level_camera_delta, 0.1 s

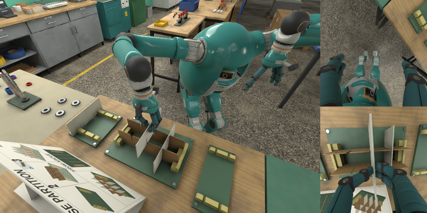R -32 455 378, 10 99 -4, 90 -11 -43, 0, tips 0 -7 144, 12 6 146, -12 7 146. L 430 379 548, 0 100 0, -94 0 -33, 126, tips 0 75 145, 12 -74 147, -12 -74 147. Base. Camera 602, 1 68 73, 100 -2 0

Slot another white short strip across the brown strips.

R500520500500500500500t500528482i500475485m500478488 L500500500 B500500500
